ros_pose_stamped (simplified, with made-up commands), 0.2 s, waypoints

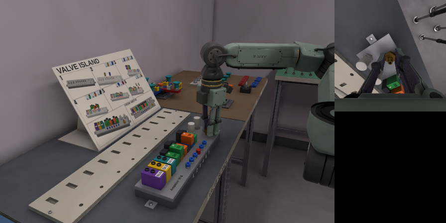R 556 -190 54, 0 0 -100, -85 52 0, 24. Base. Camera 333 535 425, 43 -82 -38, -89 -46 -2
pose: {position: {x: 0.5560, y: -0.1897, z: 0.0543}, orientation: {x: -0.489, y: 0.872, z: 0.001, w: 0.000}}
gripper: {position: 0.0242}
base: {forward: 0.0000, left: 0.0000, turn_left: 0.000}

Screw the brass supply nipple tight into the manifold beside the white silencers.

pose: {position: {x: 0.5558, y: -0.1896, z: 0.0558}, orientation: {x: -0.490, y: 0.872, z: 0.001, w: 0.000}}
gripper: {position: 0.0364}
base: {forward: -0.0001, left: -0.0003, turn_left: 0.000}
